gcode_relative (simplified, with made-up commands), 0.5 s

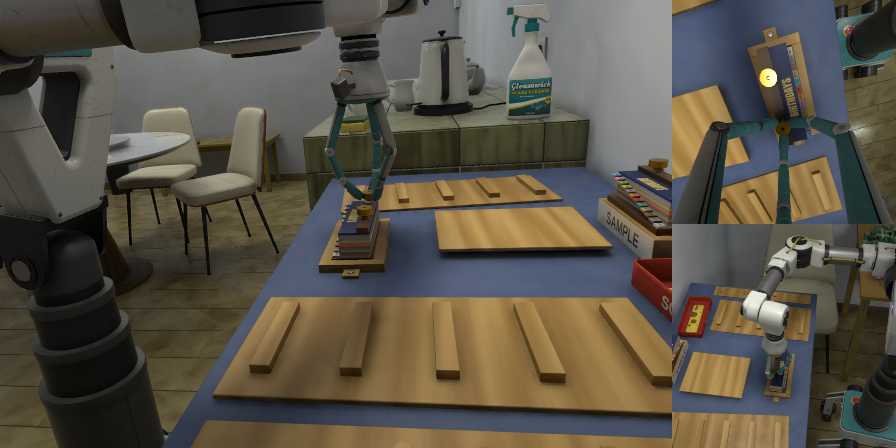R 446 197 880, 0 0 -100, -78 63 0, 18, tips 0 -17 199, 13 7 199, -13 7 199. Camera 606 -539 1084, -27 91 -32, 96 26 -8

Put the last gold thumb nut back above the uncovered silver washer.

G91 G1 X-0.3 Y-0.4 Z-0.5 A0.0 B0.0 C-32.4 S23.7
M100 (thumb) 0.0 -10.4 2.2
M100 (index) 12.7 6.8 3.5
M100 (middle) -11.2 10.2 3.9
